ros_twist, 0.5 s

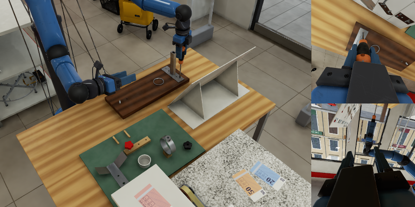R 559 -340 303, 48 86 -18, -85 40 -35, 56. L 677 13 203, 1 1 -100, -26 -97 -1, 33. Base. Camera 1000 -1132 1073, -26 64 -72, 93 37 -1

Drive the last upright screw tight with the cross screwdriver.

right_twist: {linear: {x: 0.000, y: 0.000, z: 0.000}, angular: {x: 0.00, y: 0.00, z: 0.00}}
right_gripper: {position: 0.056}
left_twist: {linear: {x: 0.002, y: -0.001, z: 0.000}, angular: {x: 0.00, y: -0.01, z: 2.23}}
left_gripper: {position: 0.000}
cmd_vel: {linear: {x: 0.000, y: 0.000}, angular: {z: 0.000}}
